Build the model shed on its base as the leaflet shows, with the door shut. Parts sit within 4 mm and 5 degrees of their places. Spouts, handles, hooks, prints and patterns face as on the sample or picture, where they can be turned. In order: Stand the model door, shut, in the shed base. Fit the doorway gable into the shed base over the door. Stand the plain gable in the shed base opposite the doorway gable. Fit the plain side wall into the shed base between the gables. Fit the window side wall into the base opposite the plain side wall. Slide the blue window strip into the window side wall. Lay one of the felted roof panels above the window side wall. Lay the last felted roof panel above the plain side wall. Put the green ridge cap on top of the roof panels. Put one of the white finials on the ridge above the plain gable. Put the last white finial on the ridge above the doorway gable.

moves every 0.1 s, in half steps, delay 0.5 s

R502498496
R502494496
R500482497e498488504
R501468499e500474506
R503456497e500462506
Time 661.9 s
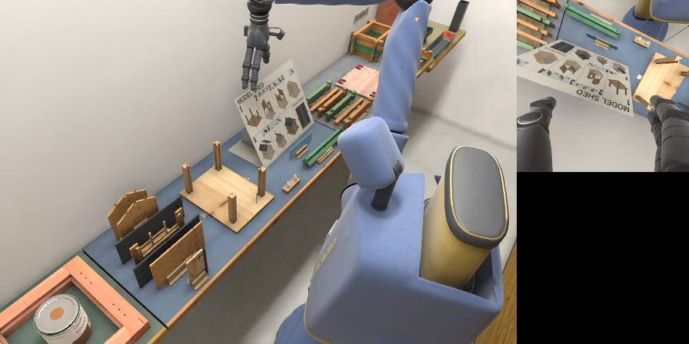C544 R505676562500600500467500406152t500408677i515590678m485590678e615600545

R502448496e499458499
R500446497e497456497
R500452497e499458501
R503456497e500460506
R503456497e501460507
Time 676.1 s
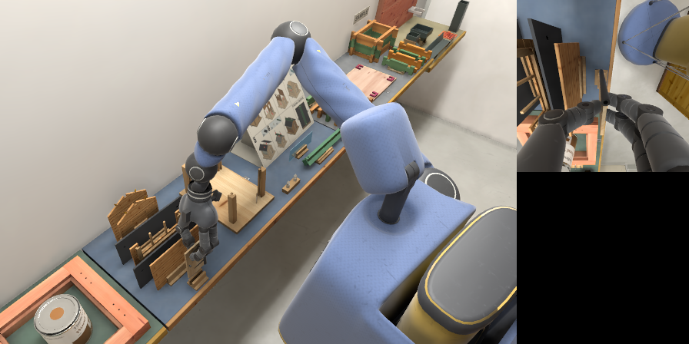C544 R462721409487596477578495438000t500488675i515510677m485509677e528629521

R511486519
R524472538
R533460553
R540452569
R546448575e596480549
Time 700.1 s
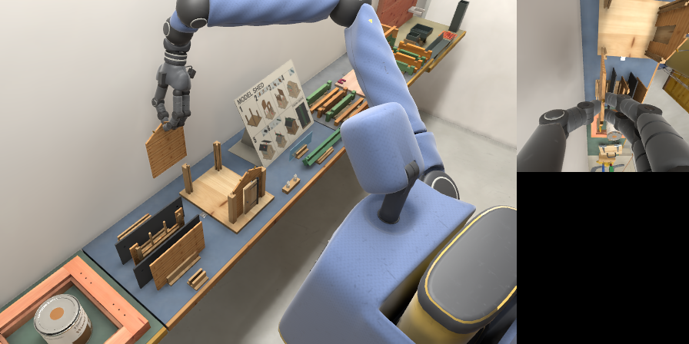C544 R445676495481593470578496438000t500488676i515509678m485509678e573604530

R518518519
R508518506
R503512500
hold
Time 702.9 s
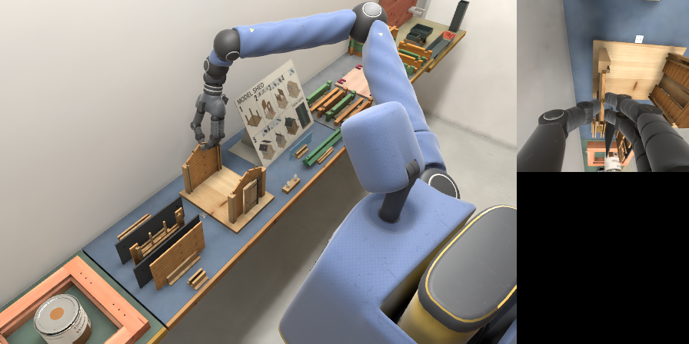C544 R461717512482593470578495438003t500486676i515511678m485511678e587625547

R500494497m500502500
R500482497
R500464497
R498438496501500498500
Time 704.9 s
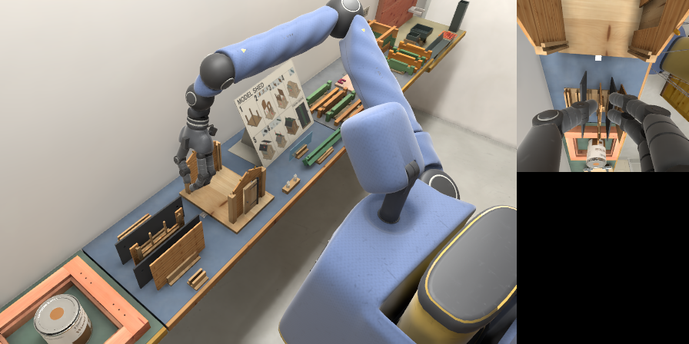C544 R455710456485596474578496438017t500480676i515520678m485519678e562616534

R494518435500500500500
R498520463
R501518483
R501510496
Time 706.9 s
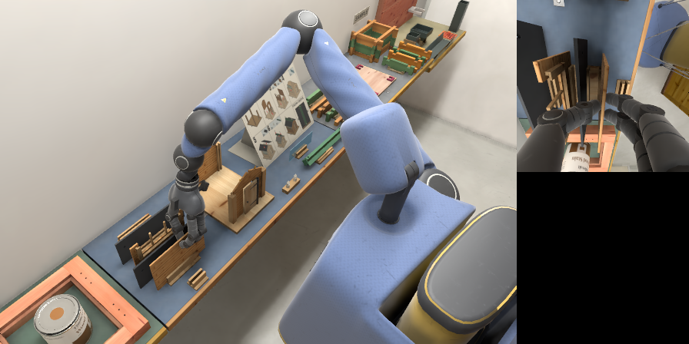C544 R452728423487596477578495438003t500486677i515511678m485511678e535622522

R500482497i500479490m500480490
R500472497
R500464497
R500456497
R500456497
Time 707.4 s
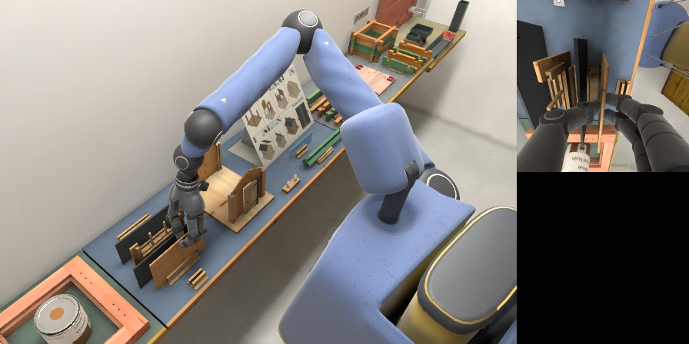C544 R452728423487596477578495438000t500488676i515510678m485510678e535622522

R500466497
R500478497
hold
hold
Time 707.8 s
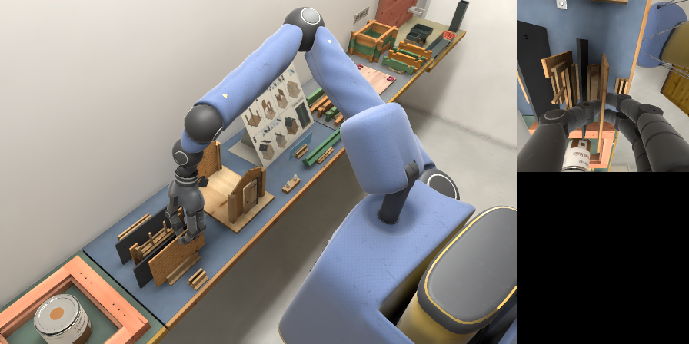C544 R452721423487596477578495438000t500488676i515510678m485510678e537618522

hold
hold
R505492504502496501500
R510486513503490500500
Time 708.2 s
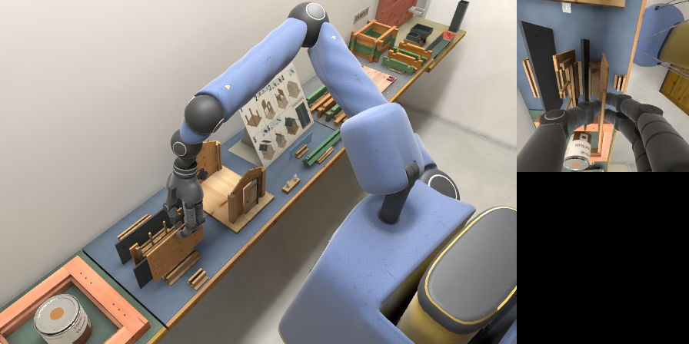C544 R452716423487596477578495438000t500488676i515510678m485510678e539616521

R521476529503482500500e532478507
R530468540506474499500
R538460549506468499500
R540456553506464499500
R541454559504462498500
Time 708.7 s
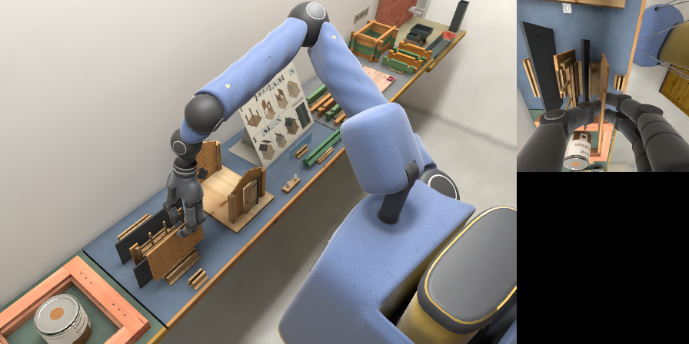C544 R453715424487596477579496439000t500488676i515510678m485510678e540615521

R541454559504460498500e562460502
R540456559504462498500
R539454560504462498500
R537452566504462498500
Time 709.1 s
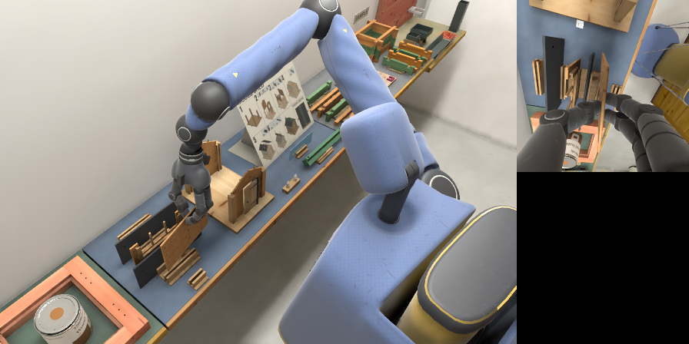C544 R460709433492597478590497456000t500488676i515510678m485510678e551608523

R534450571504462498500
R531448577502460497500
R529448580502462497500e545450471
R523446588502462497500e541448463
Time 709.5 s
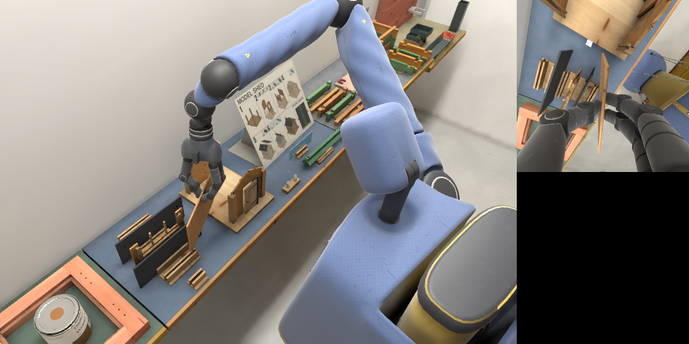C544 R468700446498598479598498482000t500488676i515510678m485510678e564600524

R521446591501462496500e532448459
R518448595501464496500e521450456
R512448595501466496500e511444446
R509450593501468496500e504430420
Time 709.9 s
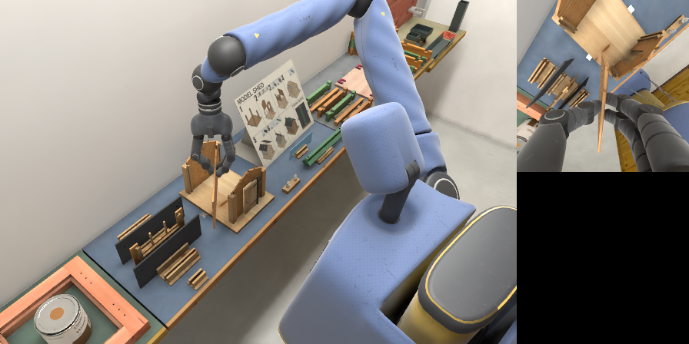C544 R476690462505598481599497510000t500488676i515510678m485510678e576592521

R509450593501468496500e494430410
R508456595500468497500e479444416
R508472592500466497500
R507514573500464497500
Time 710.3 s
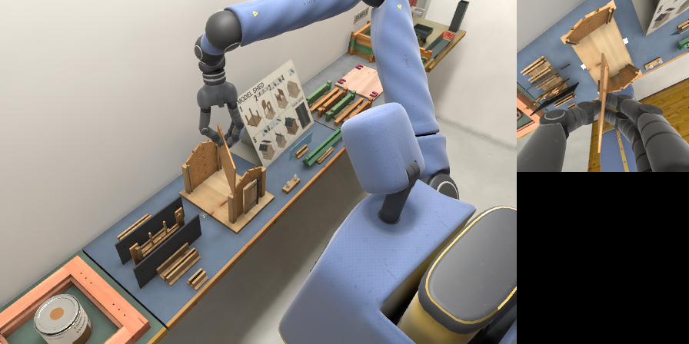C544 R481679482511598482593496536000t500488676i515510678m485510678e582581513

R503556548499466494500
R502582524499472494500
R498582506500478497500
R500566497500484500500
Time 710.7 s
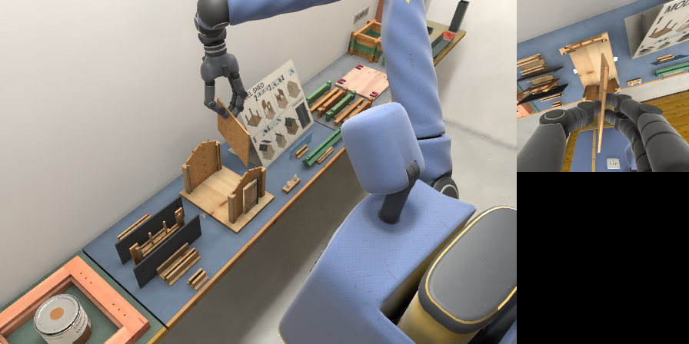C544 R483671502517597484582495557000t500488676i515510678m485510678e580570497

R501546496500490500500e488530536
R501526496500494500500e491526531
R500516497e494518521
R498506496e497508508
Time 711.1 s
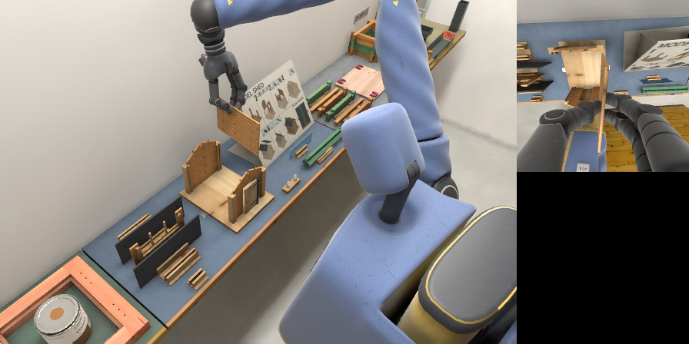C544 R484685511523596487566495575000t500488676i515510678m485510678e573573499

hold
hold
hold
R501502498
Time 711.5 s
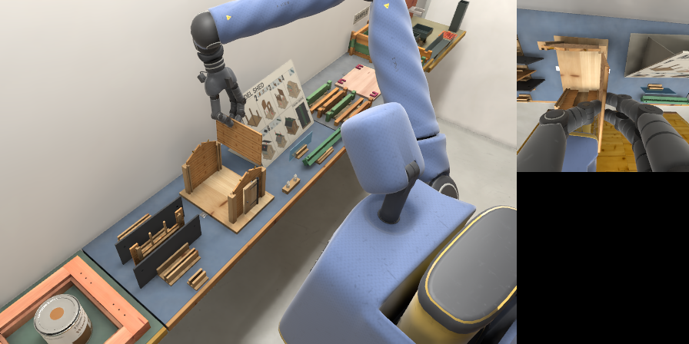C544 R484692511524596487562495578000t500488676i515510678m485510678e572577504

R501506498
R500510497
R500510497
R501516496
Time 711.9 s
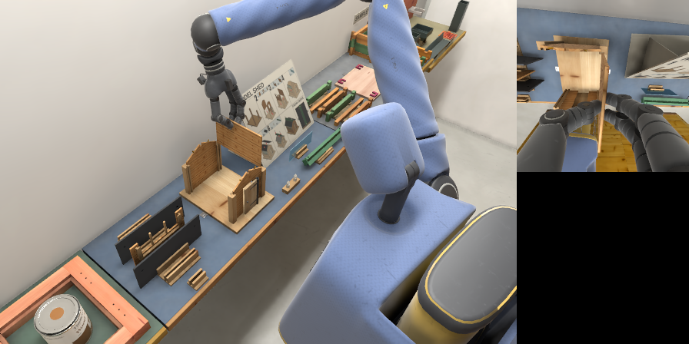C544 R484693511524596488562495578000t500488676i515510678m485510678e572578504

R501524496
R500540497
R500558497
R500576497
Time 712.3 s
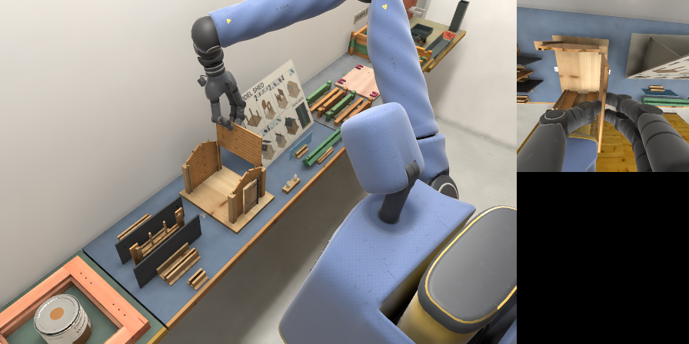C544 R484695511524596487562495578000t500488676i515510678m485510678e572579506

R500584497
R498580496
R501570496
R500550497
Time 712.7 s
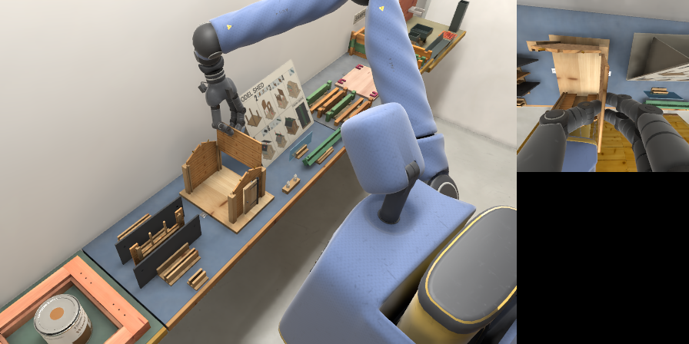C544 R484704511524596487562495578000t500488676i515510678m485510678e570583511

R500534497t500519491i500484493m500485493
R500522497t500507497i500495498m500495498e488512506
R500514497t500499500i500501500m500501500e490506503
R500504497t500498500i500502500m500502500e494504501
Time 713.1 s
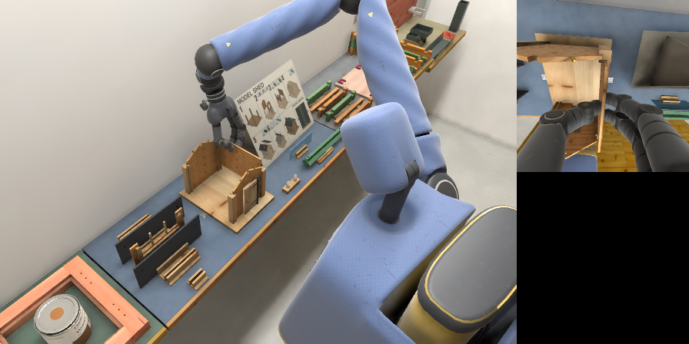C544 R484721511524596487562494578000t500488676i515510678m485510678e567593519

Rt500497500i500503500m500503500e498506503
Rt500496500i500504500m500504500
Rt500494500i500507500m500506500
hold
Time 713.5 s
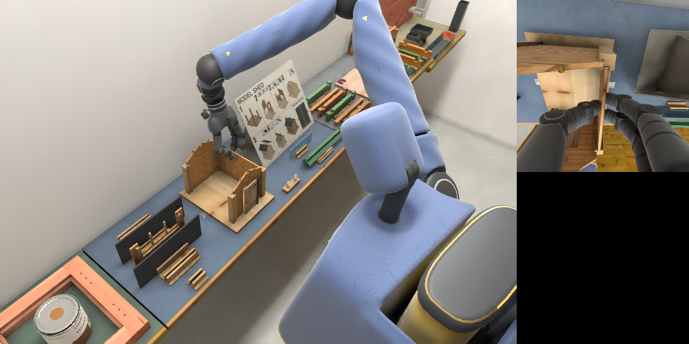C544 R483727511524596487562495578002t500487676i515511678m485511678e565595520

hold
R501488496m500502500
R501476496
R501454496
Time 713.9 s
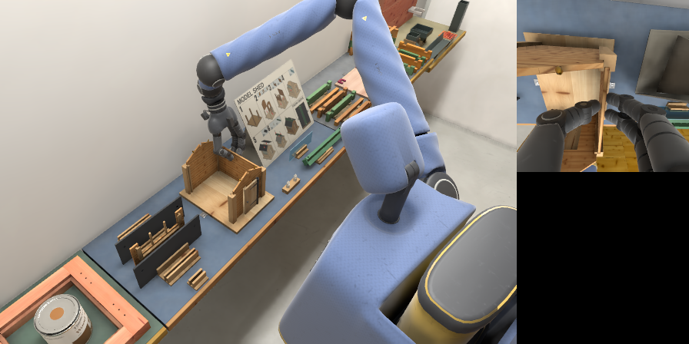C544 R484727511524596487562495578013t500481676i515517678m485516678e566595520

R499436494501498498500
R482440471503496502500
R459462436504496505500t500498500i500502500m500502500
R445486415502496507500t500489500i500510500m500511500
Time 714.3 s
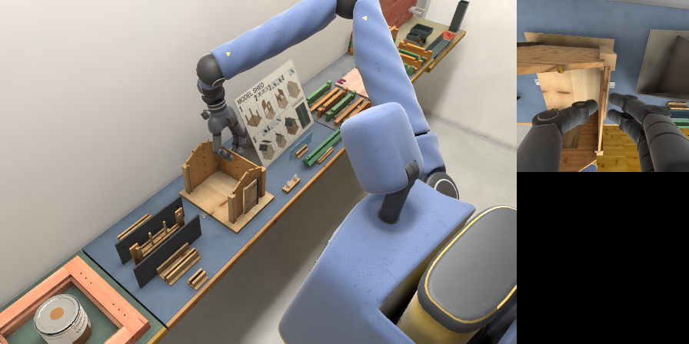C544 R484724511524596487562495578017t500480676i515519678m485519678e566594520

R440496408504494508500t500481500i500519500m500519500
R440500408504494508500t500476500i500524500m500524500
R441500406503494510500e454504477
R441500406503494510500
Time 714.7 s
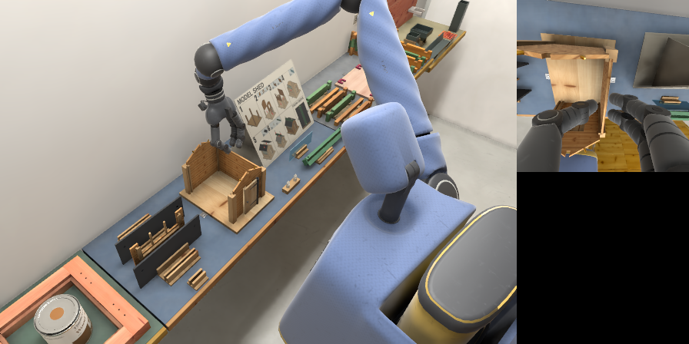C544 R478714503522597490561495579019t500478676i515520678m485520678e566589515

R441498407503494510500
R441498406503494510500
R439498408503494510500
R439500408504494511500
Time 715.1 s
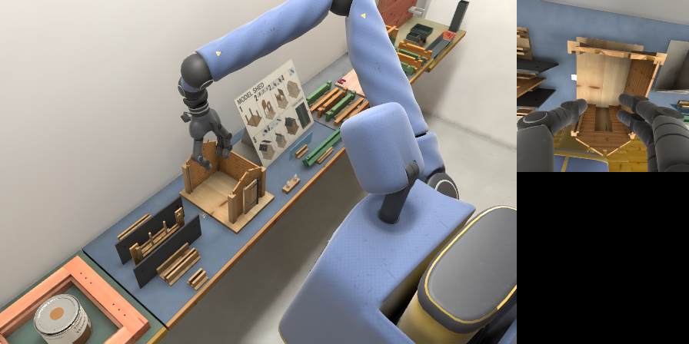C544 R467715487517598493558496582064t500456676i515542678m485542678e557589510

R441500406504494511500
R441500406503494510500e444502452
R442500408504494508500e443502446
R442500408504494508500e444504445
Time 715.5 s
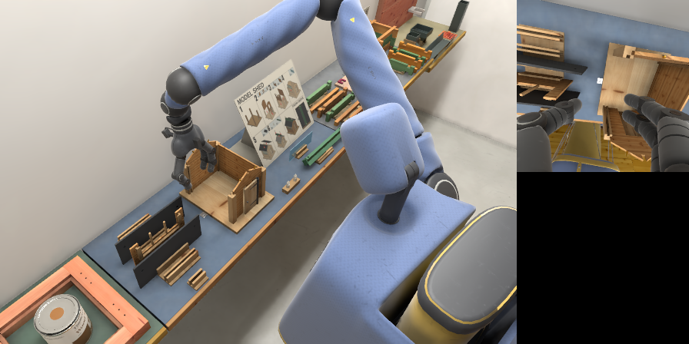C544 R455715468512599496554497584070t500453676i515545678m485545678e546590503

R446500413504494508500
R452502425504494508500
R462508441502496507500
R476514462501498506500
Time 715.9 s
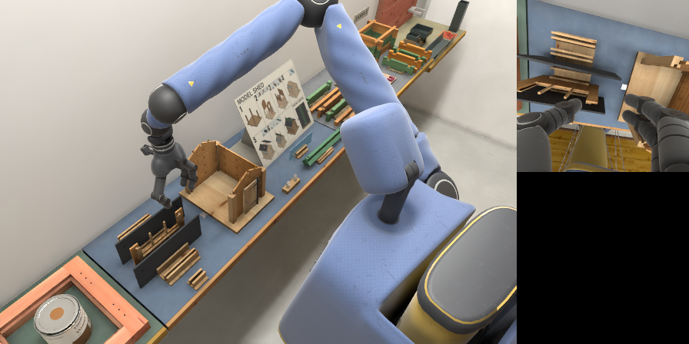C544 R442715449506600500550497586070t500453676i515545678m485545678e534590491

R491516483
R498512496
hold
hold
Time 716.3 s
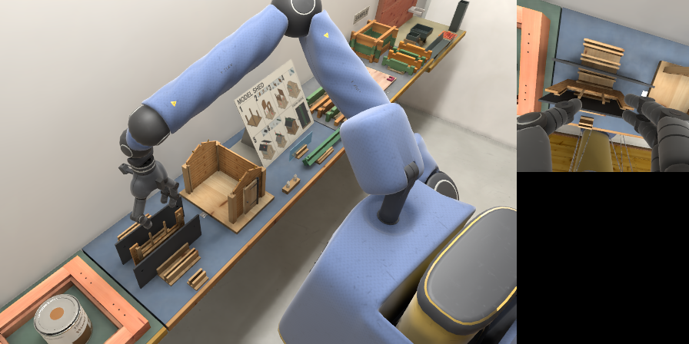C544 R431716433501600503547497588070t500453676i515545678m485545678e524591481

hold
hold
R501498498
R503498500
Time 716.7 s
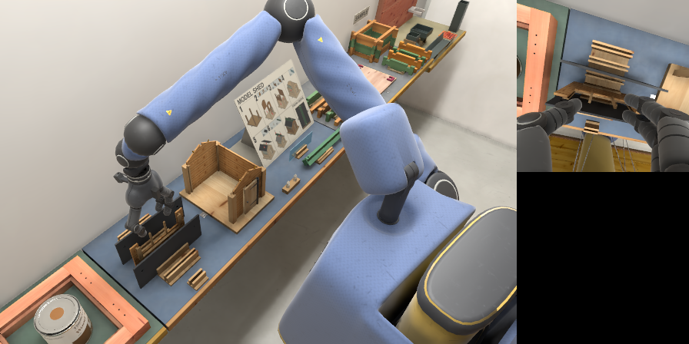C544 R430719432500600503547498588070t500453676i515545678m485545678e522593480

hold
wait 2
R501512498
R501526498
R501538498
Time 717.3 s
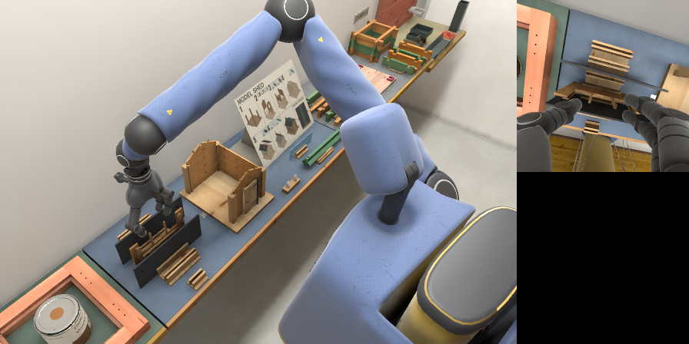C544 R430719432500600503547498588070t500453676i515545678m485545678e522592481

R500538497t500504500i500496500m500496500
R500532497t500512500i500488500m500488500
R501520498i500488500m500488500
R501508498t500501500i500499500m500499500
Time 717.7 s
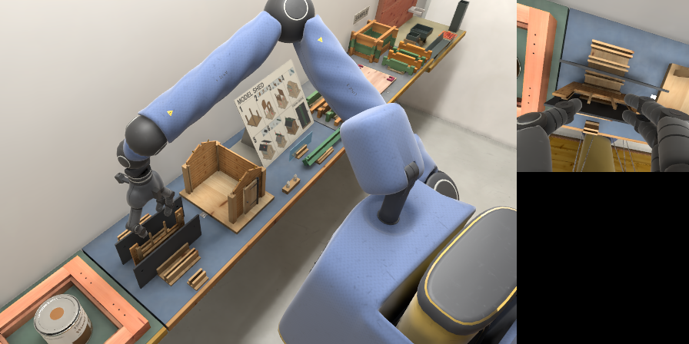C544 R431721432500600503547498588070t500453676i515545678m485545678e521594481

Rt500503499i500498499m500497499
Rt500508498i500496499m500494499
Rt500512497i500492498m500491498
R501498498t500510498i500494499
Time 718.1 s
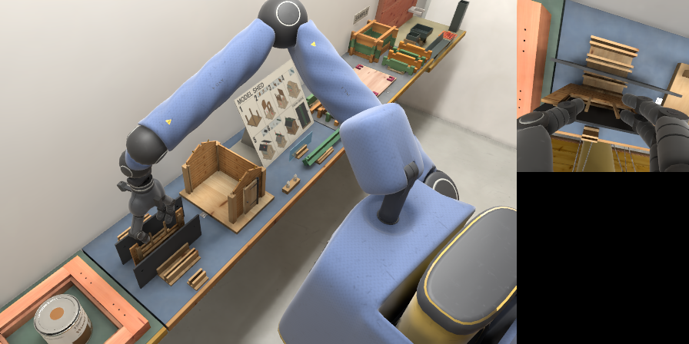C544 R430728432500600503547498588054t500461676i515537678m485538678e518598482

Rt500511498i500494499m500488498
Rm500487498
Rm500486498
R501496498
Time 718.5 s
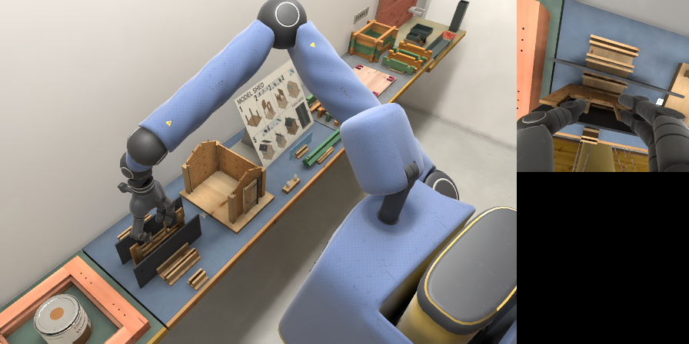C544 R430729432500600503547498588049t500463675i515532677m485538678e518598483

R501490498
R501482498
R501472498
R500462497
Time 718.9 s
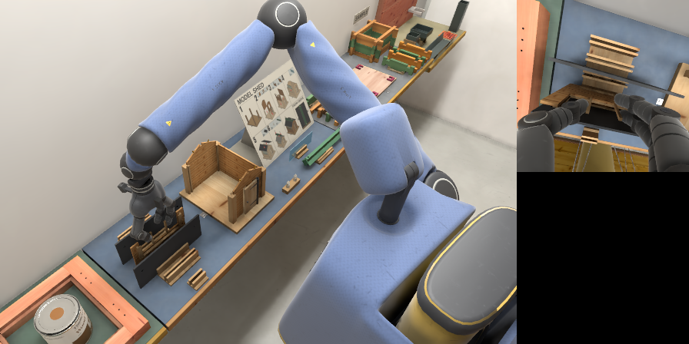C544 R430729432500600503547498588046t500464676i515527676m485539678e518598483

R501456496
R501456496
R501466498
R500478500
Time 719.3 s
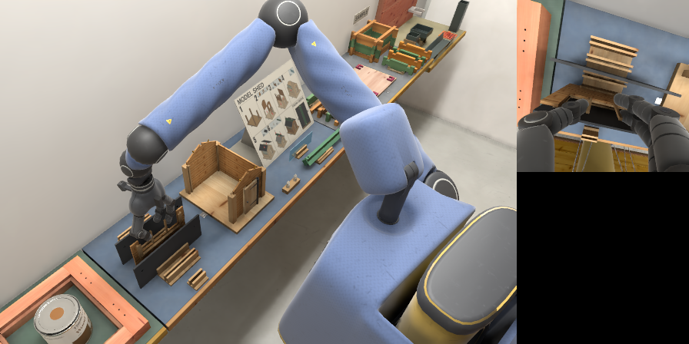C544 R430726432500600503547498588046t500465676i515527676m485539678e519596482

R500488500i500498500m500484497
hold
hold
hold
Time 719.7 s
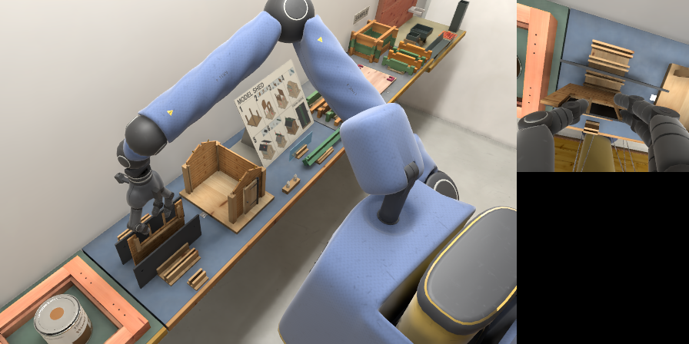C544 R431718432499600503547498588046t500465676i515527676m485539678e522592481

R501486498500504500500
R501468498500510500500
R501440498500518500500
R502418497500526500500e524468485
R504402501500532500500e532464484
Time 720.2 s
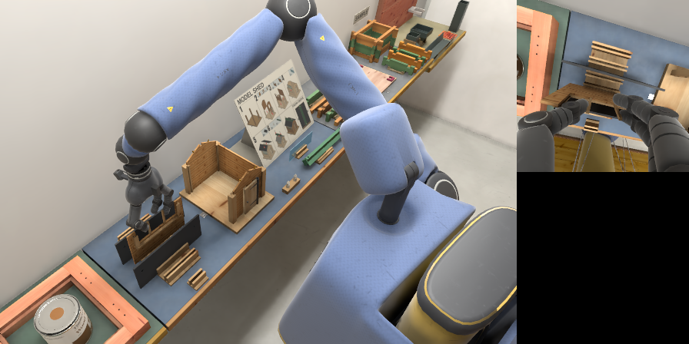C544 R430716432500600503547498588045t500464676i515525676m485539678e523592481

R507400508500536500500e533466490
R515414519498538499500e535476504
R524432531498540499500e538482519
R535458547498540499500
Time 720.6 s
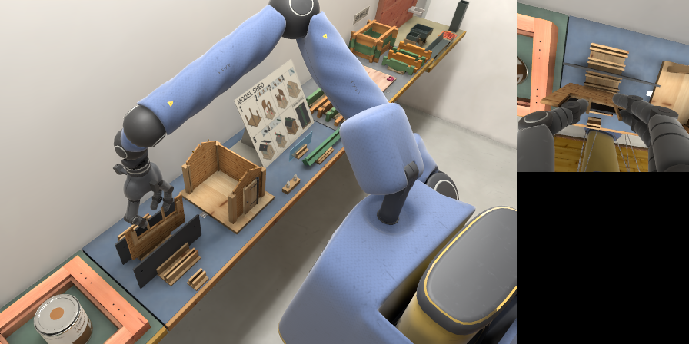C544 R431708432500600503555498583045t500464676i515525676m485539678e527587479

R543476559500538500500
R550492566500538500500
R553500569498538499500
R550504563500540497500
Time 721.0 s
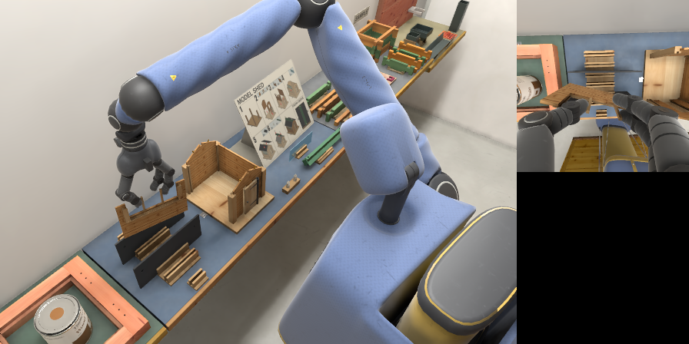C544 R433689435500600501575499566045t500464676i515525676m485539678e535581480

R546506558500540497500e546498538
R539504550500538497500e548486519
R536500545501538498500e543492523
R532502540501538498500e533508533
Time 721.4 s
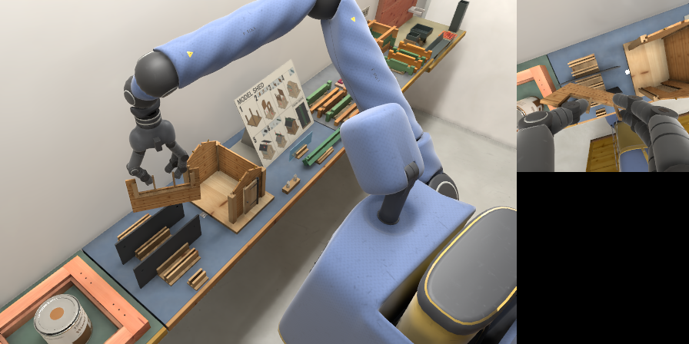C544 R442686448500600500591500542045t500464676i515525676m485539678e545582493

R530504540498538499500e529514538
R530504540498538499500e528516536
R531502539500540497500e528512532
R530500536501540498500e533496513
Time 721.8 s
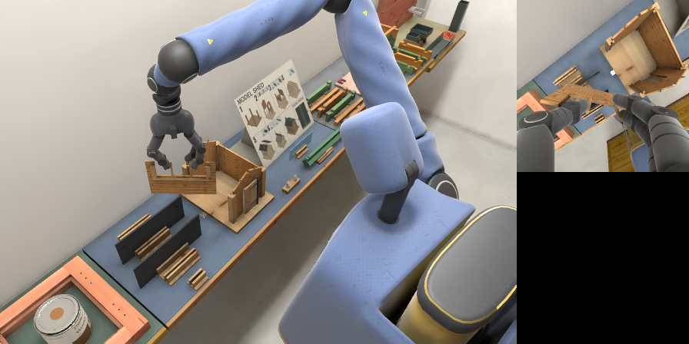C544 R451687460501600499599499515045t500464676i515525676m485539678e555582500

R529500535501538498500e536490505
R527500534501534498500e530498513
R524502528500530497500e523510523
R516510522500522497500e513514523
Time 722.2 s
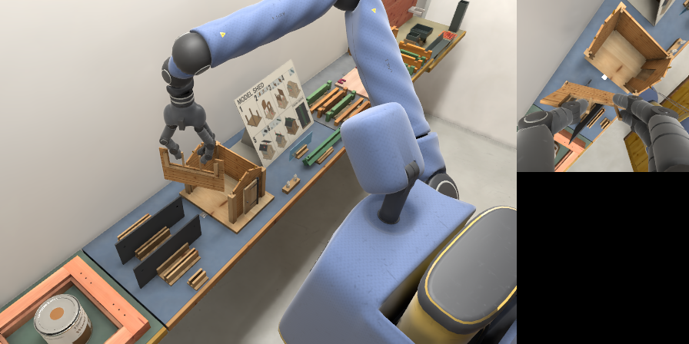C544 R458688470501600498599498487045t500464676i515525676m485539678e562584507

R509516512501512498500e505514516
R503514502e500510513
R502510497e498508509
R501506496500500500500e498506506
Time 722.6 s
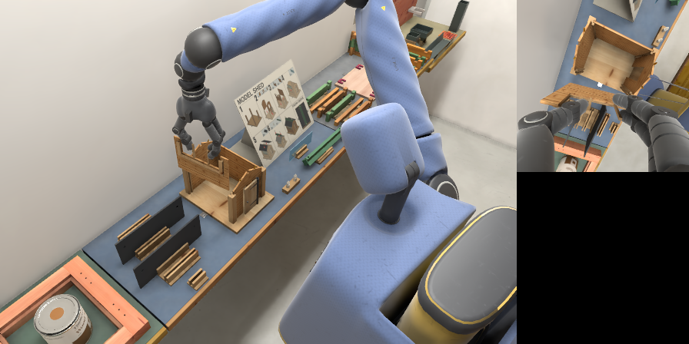C544 R464689477502600497592498461045t500464676i515525676m485539678e569583510

hold
hold
R500496497
hold
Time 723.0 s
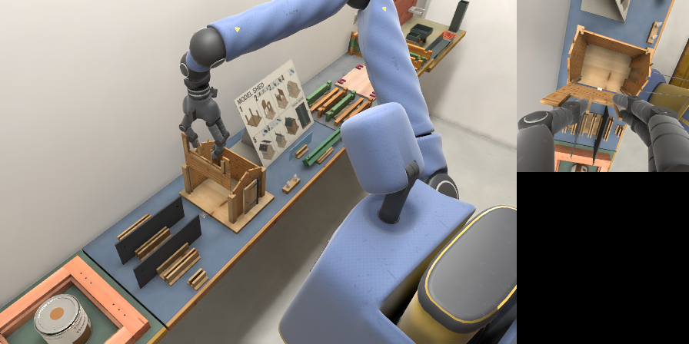C544 R466692480502600497589497454045t500464676i515525676m485539678e569585512

hold
hold
R499498494
hold
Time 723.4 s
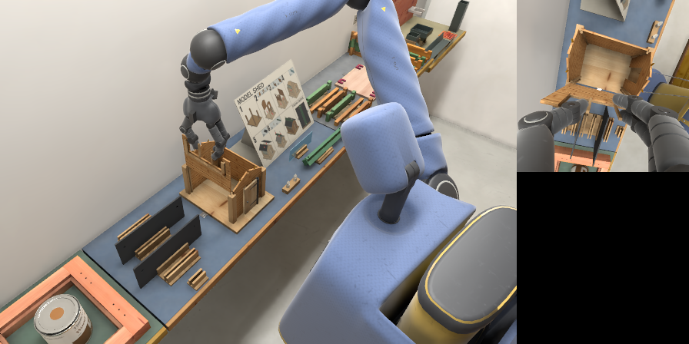C544 R466693480502600497589497454045t500464676i515525676m485539678e569585513

hold
hold
R500502497
R500506497498502499500
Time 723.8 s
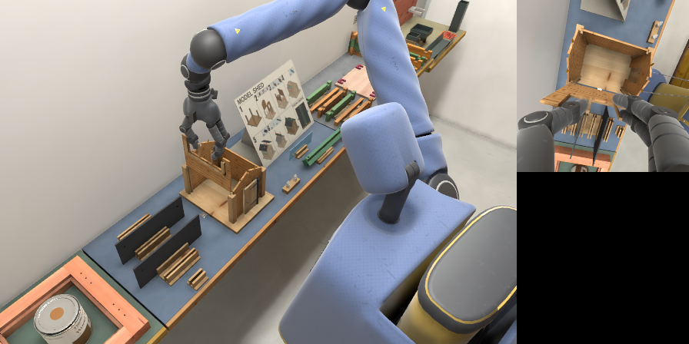C544 R466692480502600497589497454045t500464676i515525676m485539678e569585512

R500510497
R500512497
R500516497
R500522497
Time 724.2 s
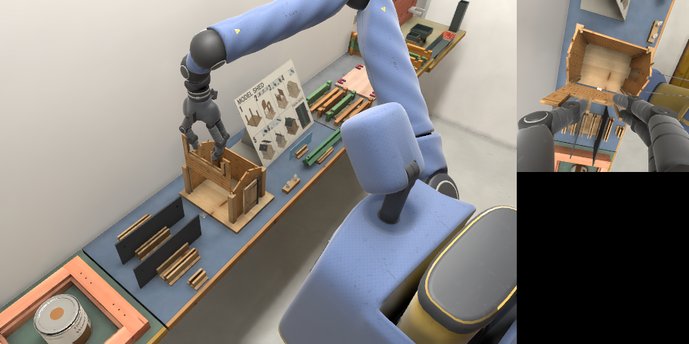C544 R466693480502600497589497454045t500464676i515525676m485539678e569586513

R500538497
R500554497
R500574497e481538528
R500586497e477544530
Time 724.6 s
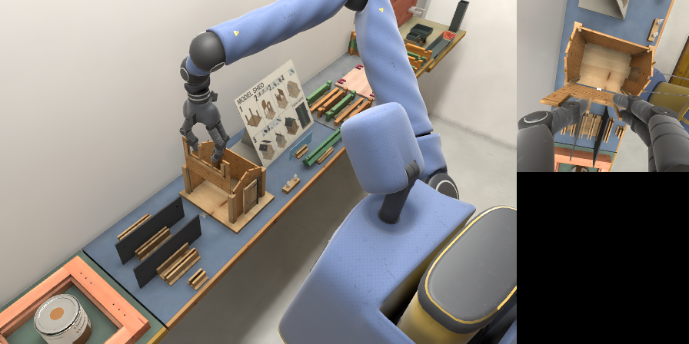C544 R466695480503600496588496453045t500464676i515525676m485539678e568588514

R501584496e475546529
R500574497e479542527
R500552497
R501538496t500507499m500488498
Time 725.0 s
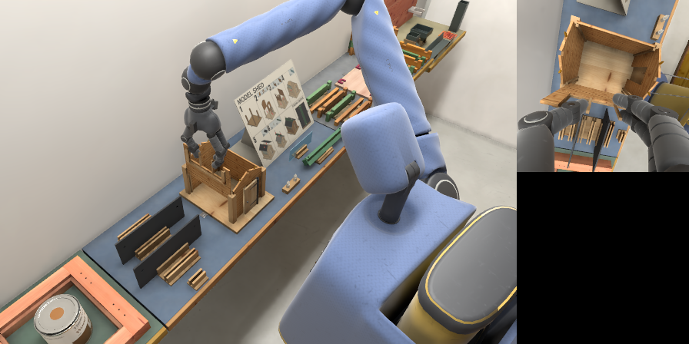C544 R466707480503600496588496453045t500464676i515525676m485539678e565593518

R501522496t500502500m500496499
R500514497t500499500i500501500m500501500
Rt500498500i500502500m500502500
R501500498t500497500i500504500m500503500
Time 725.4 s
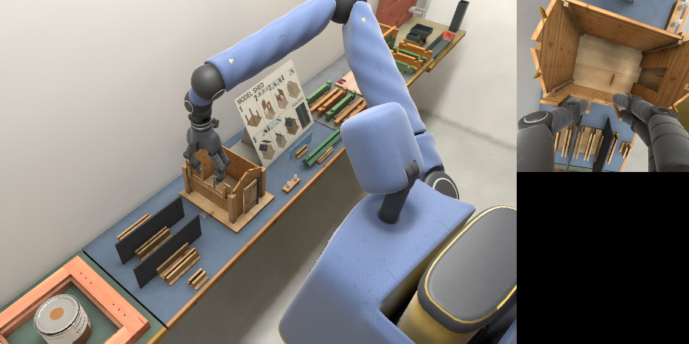C544 R466722480503600496588496453045t500464676i515525676m485539678e560601523

Rt500496500i500505500m500504500
Rt500491500i500516501m500509500
Ri500516502m500505500
Rm500501500
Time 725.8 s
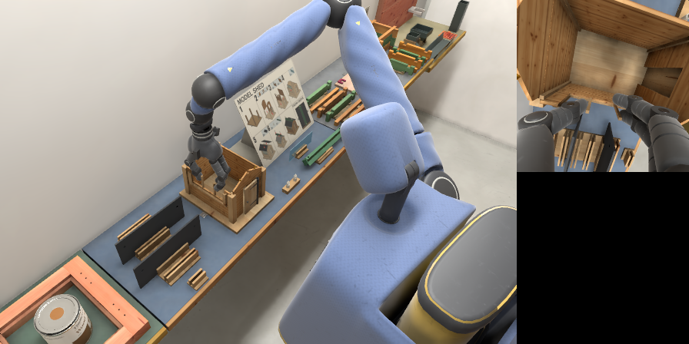C544 R466727480503600496588496453048t500462676i515526676m485541678e559603524

Ri500506501
R500488497502498501500i500503500
R500476497
R514464508
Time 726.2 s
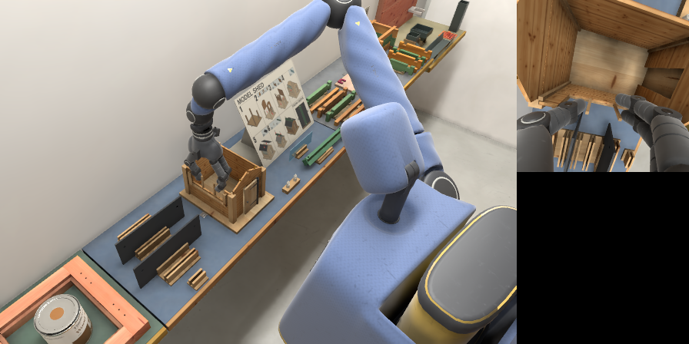C544 R466727480503600496588496453062t500456676i515536677m485546678e559603524

R533460526500502500500
R556466545500504500500e573486520
R572476560500506500500t500502500i500498500m500497499e588490527
R582482568500506500500t500511500i500489500m500489499e595498530
